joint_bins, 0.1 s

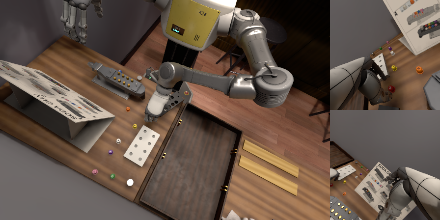R joints 90 81 -42 109 -91 98 -130, 514 -258 374, 0 0 -100, 100 0 0, 104, tips 9 -10 133, 25 112 135, 7 113 135, -11 113 131. L joints 96 39 -103 126 47 -76 119, 568 -3 50, -1 0 -100, -100 0 1, 21, tips 14 -25 134, 16 -77 135, 7 -47 80, -11 -43 71. Torso joints 654. Base. Camera 882 40 766, -46 1 -89, -34 92 19

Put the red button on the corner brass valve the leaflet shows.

128 128 128 128 128 128 128 255 128 128 128 128 128 128 128 128 128 128 128 128 124 126 126 126 124 128 129 51 128 128 128 128 128 128 128 128 128 128 128 128 128 128 128 128
